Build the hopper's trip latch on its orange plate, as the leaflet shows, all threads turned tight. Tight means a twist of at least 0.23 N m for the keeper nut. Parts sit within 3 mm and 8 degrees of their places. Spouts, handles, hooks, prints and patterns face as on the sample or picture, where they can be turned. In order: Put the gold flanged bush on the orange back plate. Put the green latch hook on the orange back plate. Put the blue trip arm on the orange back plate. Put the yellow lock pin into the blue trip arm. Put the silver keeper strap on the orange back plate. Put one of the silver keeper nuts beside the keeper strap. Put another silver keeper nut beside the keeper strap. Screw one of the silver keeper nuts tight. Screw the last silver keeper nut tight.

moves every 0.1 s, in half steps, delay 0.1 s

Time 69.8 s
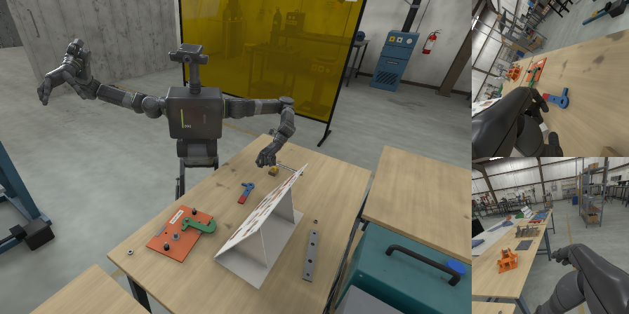C534 R351588464544568441429487431096t515488623i521606624m504606625r487607622l472604602e319612560 L553684506504595468590510543023t516479606i517427608m506456574r490460566l479461559e580640607

L560516562508514485500
L541512542507510490500
L524504521504506493500
L510500507
hold
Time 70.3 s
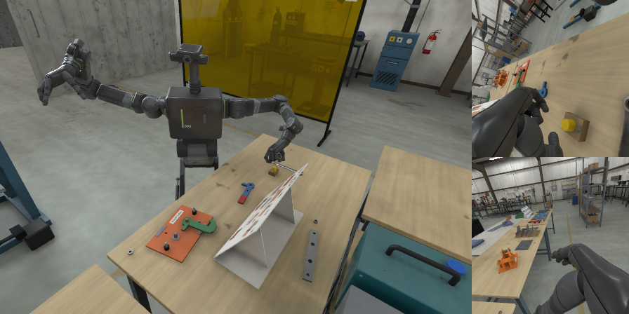C534 R351588464544568441429487431096t515488623i521606624m504606625r487607622l472604602e319612560 L564687519510595470594501534023t516479606i517427608m506456574r490460566l479461559e575640613

L501500499
hold
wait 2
L498500496
L498502493
hold
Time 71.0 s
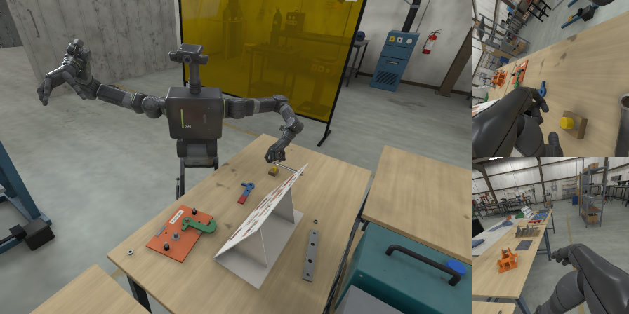C534 R351588464544568441429487431096t515488623i521606624m504606625r487607622l472604602e319612560 L564687518510595470594500534023t516479606i517427608m506456574r490460566l479461559e576640613

hold
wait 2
Ri498500500m500487500r500495501
Ri496500500m500461491r500472499l501485506
Ri495500500m501443468r501440477l505454502
Rm502453453r502441452l507437478
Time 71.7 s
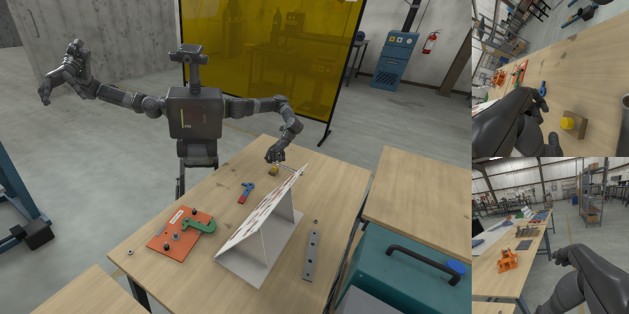C534 R351588464544568441429487431089t515488623i518605624m504579622r487589622l472596606e319612560 L564687518510595470594500534023t516479606i517427608m506456574r490460566l479461559e576640613

Ri498500500m502476459r505465447l506452454
Rr502491467l504480457
hold
Rr500501497l501500496
Rr500500498l501500498
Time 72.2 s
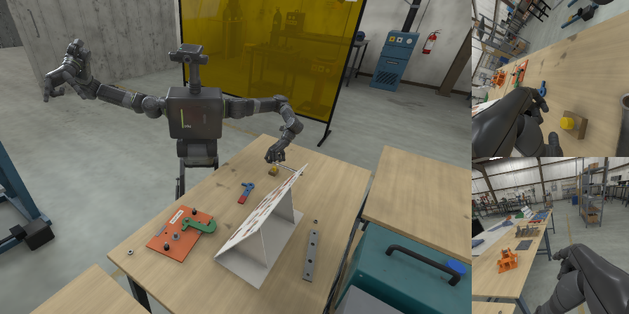C534 R351588464544568441429487431071t515488623i516605624m506543575r490540567l478538562e319612560 L564687518510595470594500534023t516479606i517427608m506456574r490460566l479461559e576640613

R505502494501498496500r500500499
R512510489504496490500l500501498
R517518483505492483500e497512489
R527524479504488474500e496516486
R537528474508486464500e495522479
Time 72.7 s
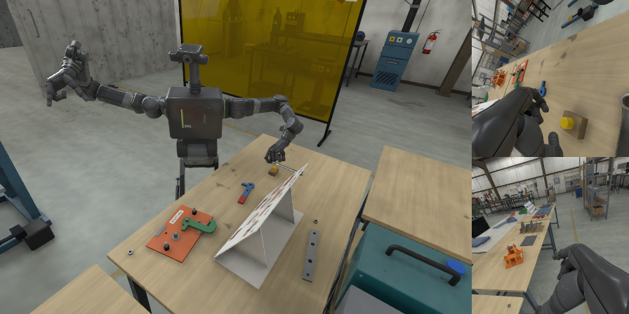C534 R356591462556563446432497427072t515488623i516605624m506543575r490540566l479539560e318614558 L564687518510595470594500534023t516479606i517427608m506456574r490460566l479461559e576640613

R548534470512482457500e494530465
R558536468516480450500e494534462
R569536468519478442500
R578534467525476433500
R585530468530474428500
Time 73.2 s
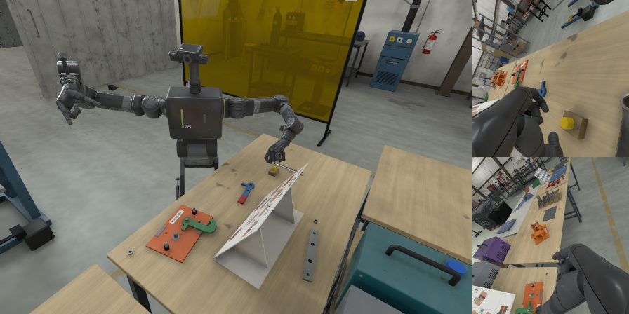C534 R374600455589533468456539419072t515488623i516605624m506543575r490540566l479539560e317624547 L564687518510595470594500534023t516479606i517427608m506456574r490460566l479461559e576640613

R589524470537474420500
R593518471544474418500e508552437
R593512471552472415500e516552431
R593506468559470413500e524556425
R591506464569470414500e531556423
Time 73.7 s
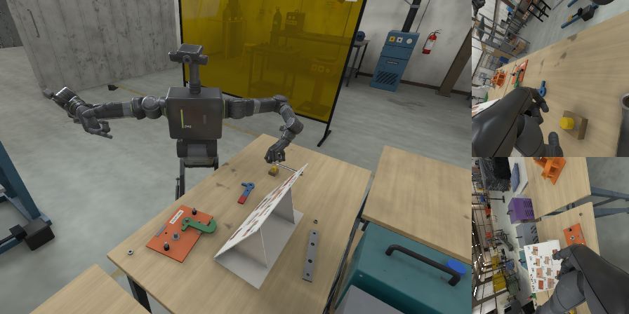C534 R399602449594466492524580445072t515488623i516605624m506543575r490540566l479539560e321639528 L564687518510595471594500534023t516479606i517427608m506456574r490460566l479461559e576640613

R593506459580468416500e538554424
R597508455589464419500e548552419
R599516449595462424500e555550420
R607528446601460432500e565550421
R619540445606458439500e574546424
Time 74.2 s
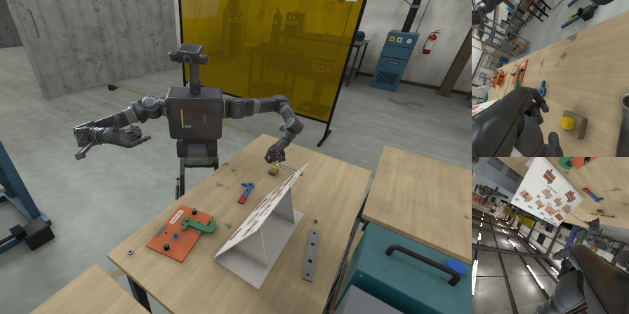C534 R424604435557425465582550528072t515488623i516605624m506543575r490540566l479539560e335653507 L564687518510595471594500534023t516479606i517427608m506456574r490460566l479461559e576640613

R632550452610456446500e579540426
R648566461615452455500e585536432
R660574477617450465500e591528437
R668578498616450475500e593518444
R678582520617450486500e595504445
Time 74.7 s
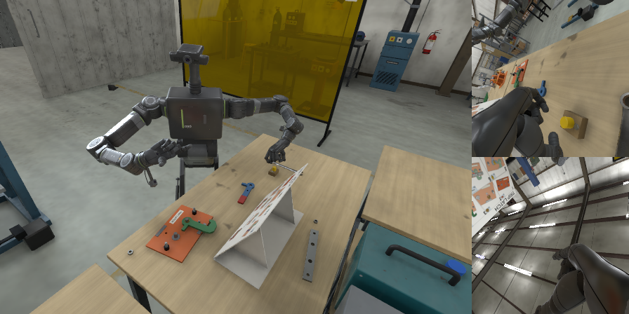C534 R466623426560468427562460568072t515488623i516605624m506543575r490540566l479539560e359661489 L565687518510595471594500534023t516479606i517427608m506456574r490460566l479461559e576640613

R679580542616450499500e593486447
R668572564611454514500e587466451
R649566582609462528500e580442453
R618560590600472541500e570422458
R580556585585482549500e556410467
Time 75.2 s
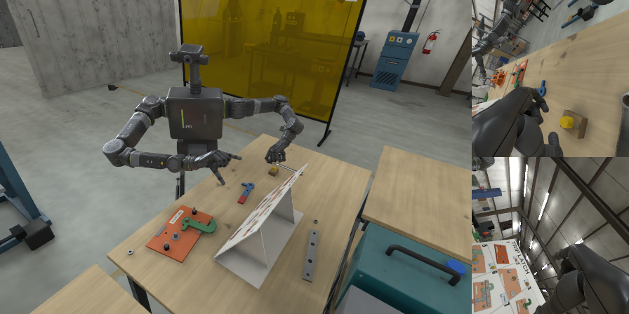C534 R510647446580546461556419519072t515488623i516605624m506543575r490540566l479539560e382650476 L565687518510595471594500534023t516479606i517427608m506456574r490460566l479461559e576640613

R544550571569494549500e541410478
R518548561559502551500e537410485
R501544552551508551500e535412491
R490542544542514549500e532416497
R481540536535518545500e528426501
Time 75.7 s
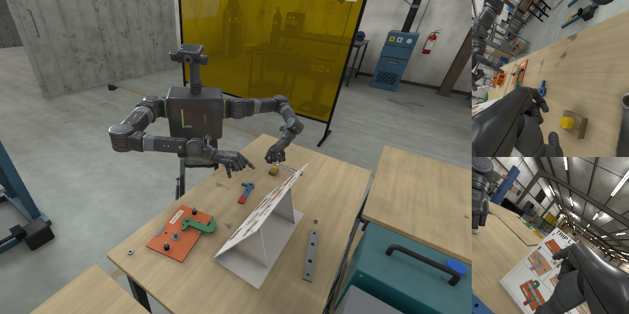C534 R514662463547588497586453480072t515488623i516605624m506543575r490540566l479539560e392628472 L564687518510595471594500534023t516479606i517427608m506456574r490460566l479461559e576639613

R473534530531520541500e529434504
R470530521523520537500e524444506
R470524516519520533500e520450507
R471518512514518526500e519458506
R475512507511516521500e515466508
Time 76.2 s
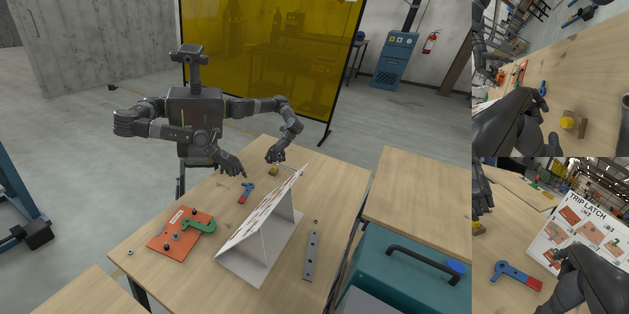C534 R506671470517598511590489457072t515488623i516605624m506543575r490540566l479539560e397613474 L565687518510595471594500534023t516479606i517427608m506456574r490460566l479461559e576640613

R479510505507512517500
R486504504503508511500
R493502502
hold
hold
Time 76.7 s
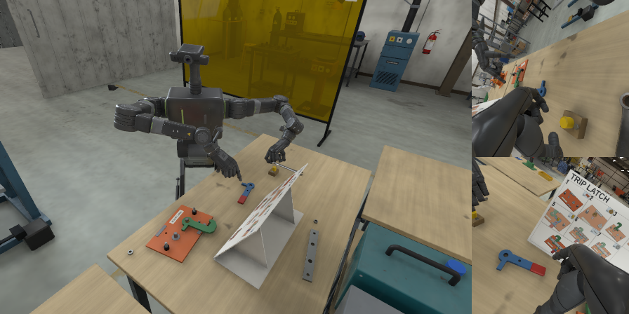C534 R503672471510599513587498451072t515488623i516605624m506543575r490540566l479539560e399610475 L565687518510595471594500534023t516479606i517427608m506456574r490460566l479461559e576640613

hold
R499498499
hold
R496496499
hold
R499498499
hold
Rt500503501i500498501
R500502500t500508501i500492501
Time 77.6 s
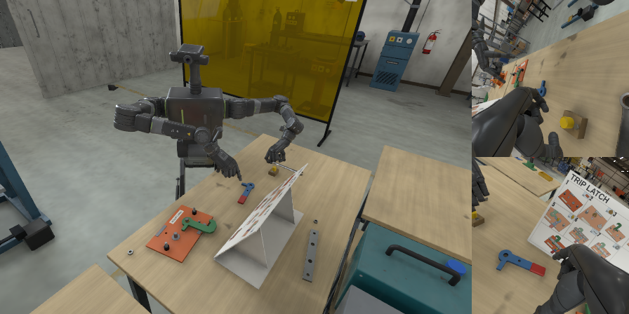C534 R503672470510599513587498451071t515488623i516605624m506543575r490540566l479539560e399610475 L565687518510595471594500534023t516479606i517427608m506456574r490460566l479461559e576640613

R504506501503498500500t500511501i500489501
R513512504t500512501i500488501
R520518505503498500500t500510497i499487492
R524522506504496498500t500511491i500487486
R527524506504496498500t500512484i500488483
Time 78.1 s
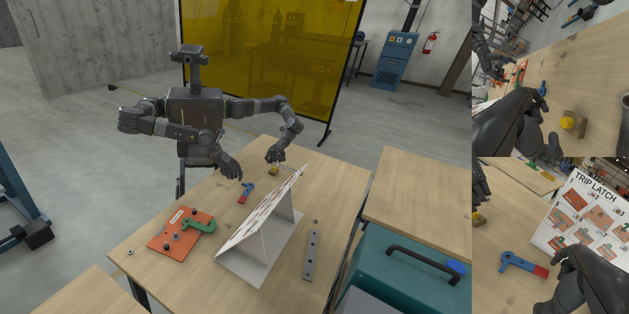C534 R507676472509598516588499453042t515506622i515583618m506543575r490540566l479539560e403613474 L565687518510595471594500534023t516479606i517427608m506456574r490460566l479461559e576640613

R527524506504496498500t500510485i501490489
R526526507504496498500t501510490i501497495
R526526507504496498500t501505496i501497499
R527524506504496498500i500498500e531520501
R527524506504496498500t500501499i500498500l500500499
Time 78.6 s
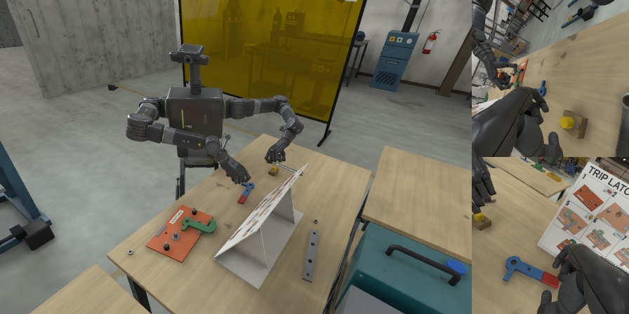C534 R515683474510597521590500456025t517519607i517575608m506543575r490540566l479539560e411620474 L565687518510595471594500534023t516479606i517427608m506456574r490460566l479461559e576640613

R529524507503496497500t500507498i501493498m500500498r500501498l500500498e528534501
R527526508503496497500t500501500i500499500m500500499r500501500l500500499e524552500
R527524506504496498500t500505499i501494498m500500498r500500498l500500499e523558502
R526524504504496498500t500498501i499503501m500500501r500500501l500500501e526560504
R523524504504498498500e523556507
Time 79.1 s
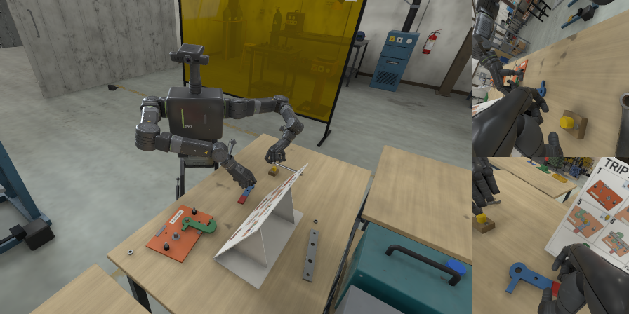C534 R523690476510596525592501460018t516523606i517569606m506543573r490540565l478539559e417633474 L565687518510595471594500534023t516479606i517427608m506456574r490460566l479461559e576640613

R514524505e516544506
R507522504501498499500e512536505
R503514500e504526504
R499506499e504518504
Re503512503
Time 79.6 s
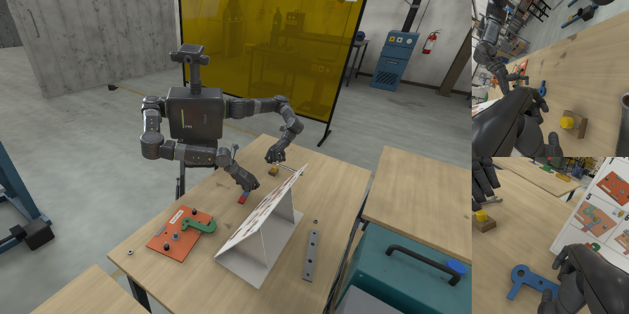C534 R525695477510596526592501461022t516521607i516573607m506543574r490540566l478539560e419642475 L564687518510595471594500534023t516479606i517427608m506456574r490460566l479461559e576640613

hold
hold
hold
R499504499500502500500
R497508500499502499500e500520503
R497520500e500536506
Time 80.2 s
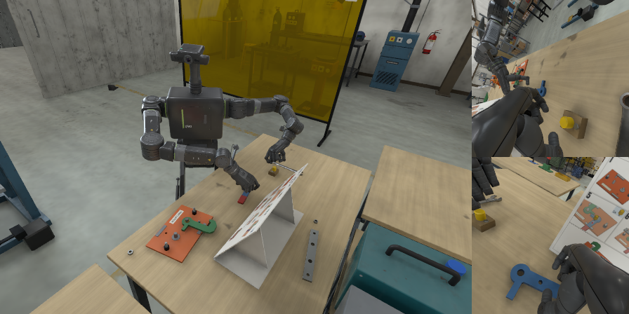C534 R525696477511596525592500460022t516521607i516573607m506543574r490540566l478539560e419644476 L565687518510595471594500534023t516479606i517427608m506456574r490460566l479461559e576640613

R497532500
R499538499
R499536499t500503500i500497500
R499524499t501505500i501495500
R497512500
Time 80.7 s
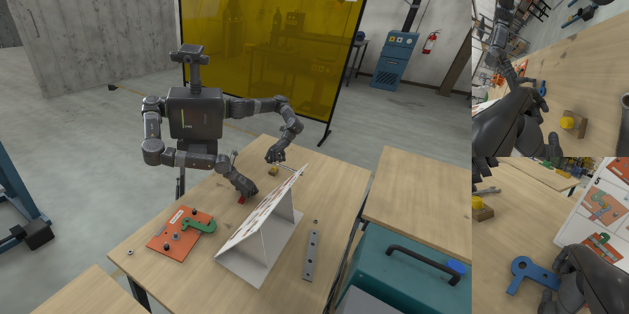C534 R525705477511596525592500460019t517523607i517571608m506543574r490540566l478539560e419651477 L565687518510595471594500534023t516479606i517427608m506456574r490460566l479461559e576640613

Ri501495500
Rt500502500i500495500
R499500499i500495500
Rt500502500i500501500
Rt500499500i500499500
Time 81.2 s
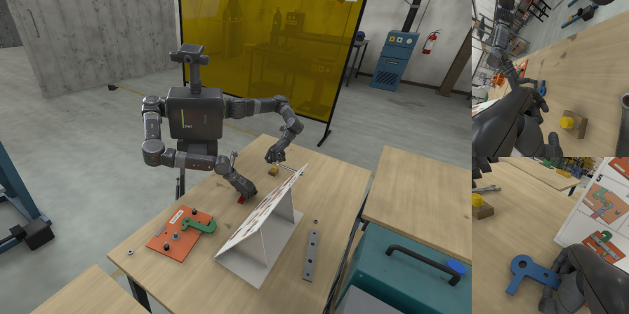C534 R525706477511596525592500460013t517526607i517566608m506543574r490540566l478539560e419651477 L565687518510595471594500534023t516479606i517427608m506456574r490460566l479461559e576640613

Rt500505498i501494497m500500499r500500499l501500499
Rt501511495i503487494m500500497r500500497l501500497
Rt501516493i503484492
Rm500500497r500500497
Rt501513495i502487494m500500497r500500497l501501497
Rt501508498i502491497m500500497
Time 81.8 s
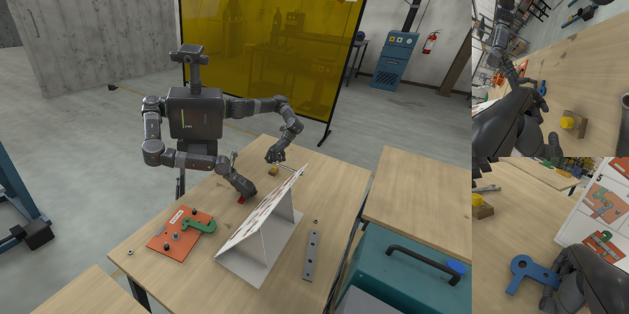C534 R525706477511596525592500460011t518528606i518564608m506543570r490540562l479539556e419651477 L564687518510595471594500534023t516479606i517427608m506456574r490460566l479461559e576640613

R499494499i501492497m500500497r500500497
R497486497500502500500t500507497m500500497r500500497l500500498
R488470492500506500500m500500497l500500498
R473452482499512501500t500509496i502490495m500500497r500501497l500500498
R453442466497522503500t500510495i502488494m500500497l500501498
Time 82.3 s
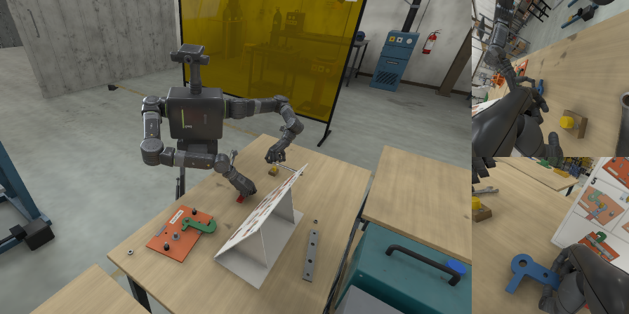C534 R523700475511596524590500456011t518528607i517564608m506544565r490540558l479540553e416648476 L565687518510595471594500534023t516479606i517427608m506456574r490460566l479461559e576640613

R435438453496532504500t501512494i503487493m500501498
R425440446496536504500t501514493i503485492r499501499e441452485
R425446446497536503500t501516492i503484491m500501499l500501499e443454489
R425458446497538503500i503483490r499501499
R426472447497538503500r500501499
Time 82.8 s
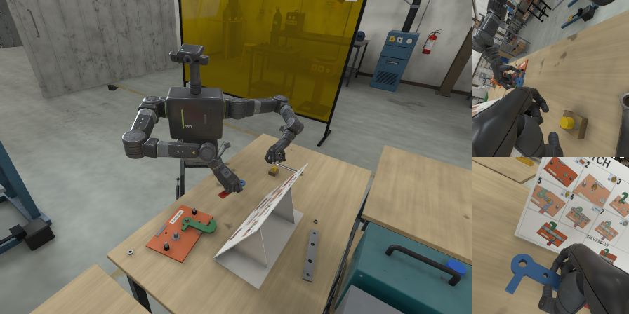C534 R504687461515597517571501430011t518528607i518564608m506545563r490542556l478542551e400637472 L564687518510595471594500534023t516479606i517427608m506456574r490460566l479461559e576640613

R426486445497538503500
R425494443497538503500
R423498445499536501500
R425498446499536501500e454492507
R425498446499538501500e459492507
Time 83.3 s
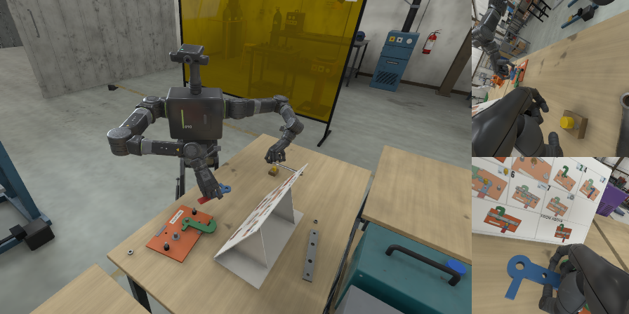C534 R485685445518598509542500409011t518528607i523564609m506545563r490542556l478542551e386636473 L564687518510595471594500534023t516479606i517427608m506456574r490460566l479461559e576640613

R423496445499538499500e461494508
R425498446499538499500e459500509
R425496446499538499500e465500509
R425498446500538497500t502516492r500501500e468500509
R425498446500536497500e471500509
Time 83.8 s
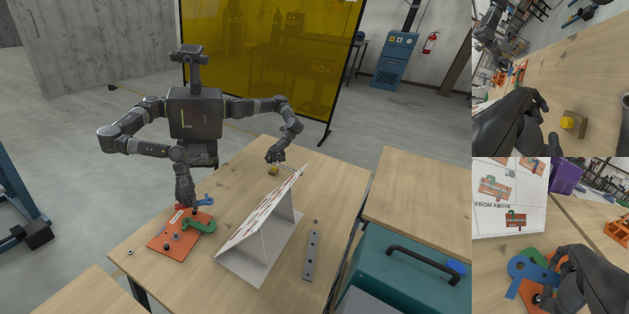C534 R465685430522598501507499400011t518528607i523564609m506545563r490543556l478542551e375636476 L564687518510595471594500534023t516479606i517427608m506456574r490460566l479461559e576640613

R425498446498536496500e472502510
R425502446498538496500e476502508
R426510447500536494500
R429520450501534496500
R441528458501530496500t503516492i499483489
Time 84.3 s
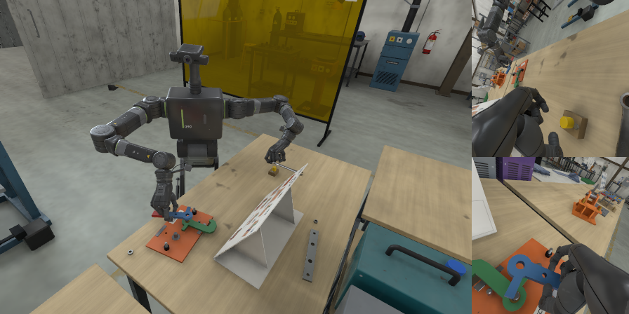C534 R445688415525597492474499404011t518529607i523564609m506545563r490543556l478542551e368638478 L564687518510595471594500534023t516479606i517427608m506456574r490460566l479461559e576640613

R460534472500520497500
R478526486500510497500
R491514495i493482488
Rt506517490
hold
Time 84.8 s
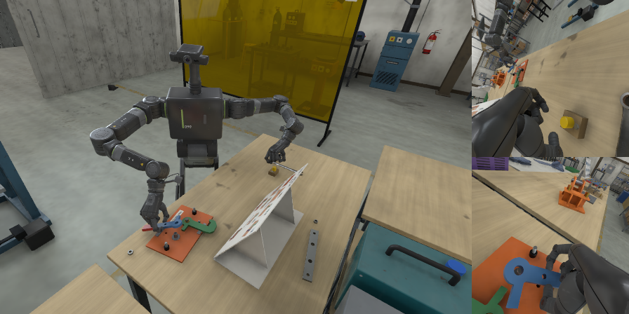C534 R440694411526596490465500406011t519528608i519564609m506545563r490543556l478542551e367641479 L565687518510595471594500534023t516479606i517427608m506456574r490460566l479461559e576640613

Rt504517491i502483490
Ri503484491
R497498500
R497498500501500501500i499482489
R497498500502496504500t500517491i503484491
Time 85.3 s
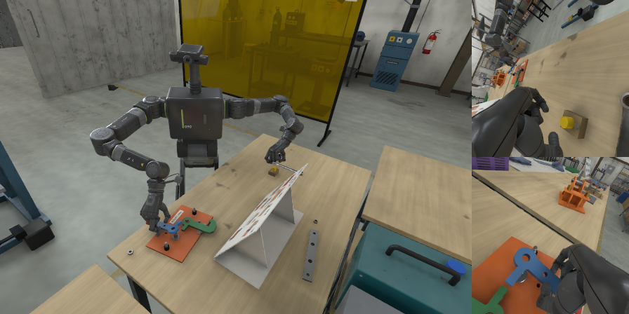C534 R440694411525596491465500406011t522528607i517564608m506545563r490543556l478542551e368641479 L564687518510595471594500534023t516479606i517427608m506456574r490460566l479461559e576640613

R497496500506490508500
R497498500509484511500
R497500500510482509500
R497506500510484509500e510490495
R497504500506490505500
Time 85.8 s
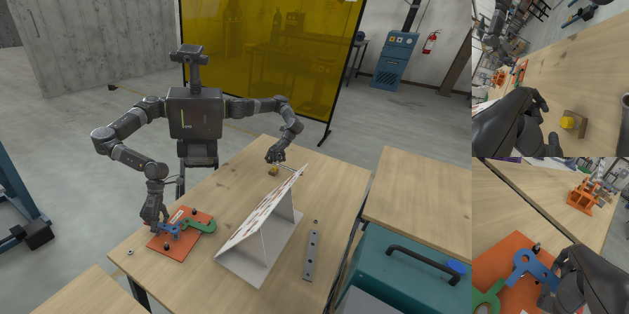C534 R439695411518598501477505403011t522528607i517564608m506545563r490543556l478542551e369639478 L564687518510595471594500534023t516479606i517427608m506456574r490460566l479461559e576640613

R497502500503496503500
hold
hold
hold
R499496499502500504500t499516491
R500496500503500508500
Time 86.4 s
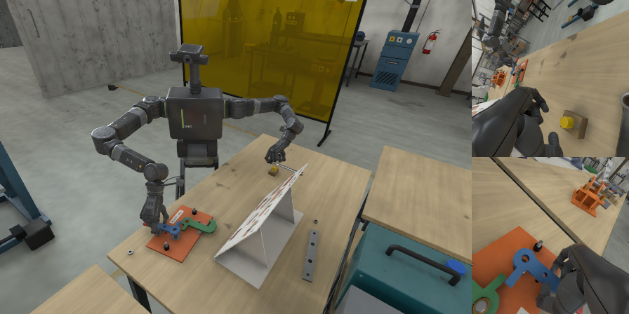C534 R439695411516599503478506403011t522528607i517564608m506545563r490543556l478542551e370639477 L564687518510595471594500534023t516479606i517427608m506456574r490460566l479461559e576640613

R500496500505502510500
R500498500506502511500
R499500499
R499506499
R497514500
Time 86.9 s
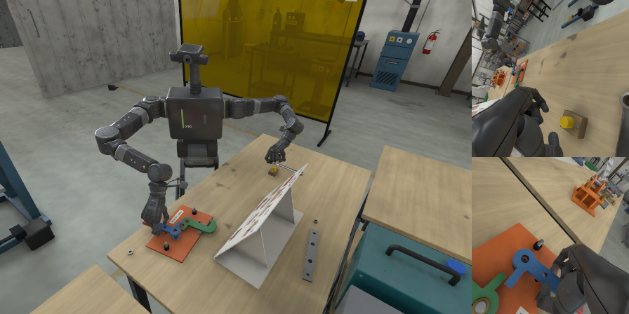C534 R439696411508599506477508403011t521528607i517564608m506545563r490543556l478542551e374638476 L565687518510595471594500534023t516479606i517427608m506456574r490460566l479461559e576640613

R497518500
R497518500t498516491
R499518501
R500514503500504500500
R500508503500506500500
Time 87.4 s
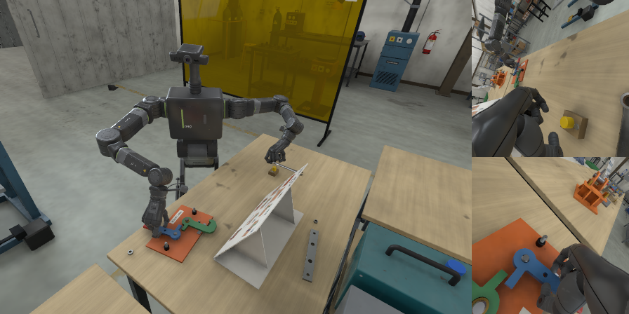C534 R439701411508599506477508403011t521528607i517564608m506545563r490543556l478542551e375641476 L565687518510595471594500534023t516479606i517427608m506456574r490460566l479461559e576640613

R499504504500506500500
hold
hold
R499502501
Re501494499
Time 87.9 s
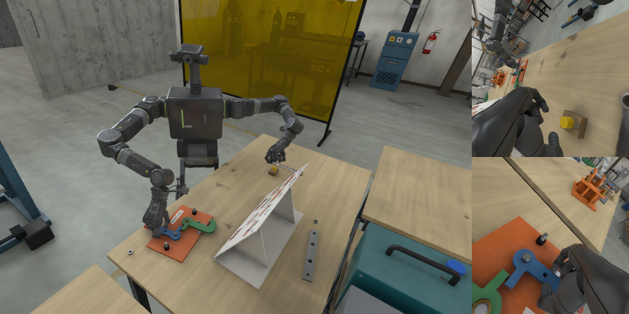C534 R439702412508599506473508404011t521528607i517564608m506545563r490543556l478542551e375641476 L565687518510595471594500534023t516479606i517427608m506456574r490460566l479461559e576640613

hold
Rt497516491i504483490
Rt498513494i503487493
Rt499504498i500495498 L499502501
R504500504t499499500i494499499 L499508501
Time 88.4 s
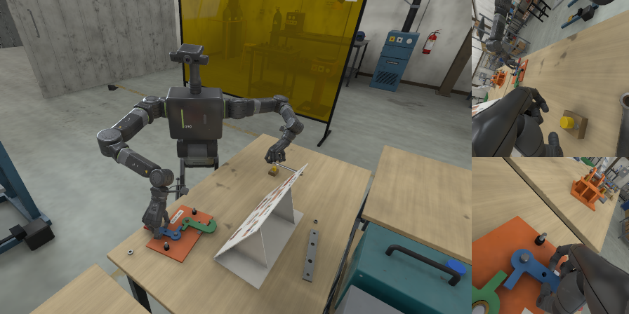C534 R439702411509599506472508404011t521528607i522565609m506545563r490543556l478542551e376640476 L564687518510595471594500534023t516479606i517427608m506456574r490460566l479461559e576640613

R500496503t501498500i498500500 L500520503
R496488502t501497501i499502500 L499530501501500499500
R484470497497496500500t501497501i499503500 L497536500e501506499
R473452492493492502500t499494500i498506499m500500502r500499501l500499501 L497534500t501497500i500503500
R451442486487484502500t497495499i498506499m500499506r500500503 L497522500t501495500i500505500
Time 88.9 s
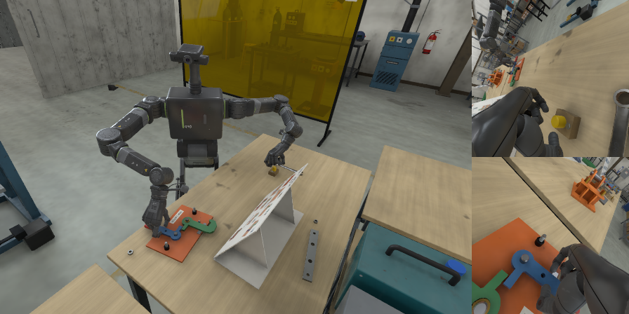C534 R438698411508600505475507403016t521525608i518567609m506545563r490543556l478542551e372638477 L565695518511595471594500534023t516479606i517427608m506456574r490460566l479461559e576640613

R431436481483478504500t497497499r500499504l500499504 L497512500
R420438479482474505500t497500500m500500506r500497505l500499504e428470532 Li501505500
R420444479481472507500t498501500m500500506r500498506l501499506e428472538 Lt500498500i500505500
R419460476481472507500r500500504e430484542 Li500505500
R419476476481472507500i500499500r500501503l501499504e439496542 Lt500498500i500505500
